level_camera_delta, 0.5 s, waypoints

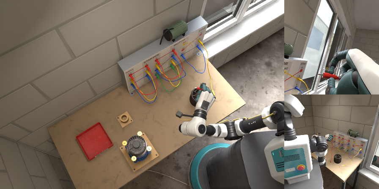R 249 1086 490, 8 53 85, 44 -78 45, 0, tips 16 35 106, 24 54 108, 7 45 63, -10 43 56, -22 42 51. Base. Camera 1418, -4 92 39, 100 5 0

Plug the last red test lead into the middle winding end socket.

R505495500503502499500t504507496i496497498m500500500r500500500l500500500 B500500500
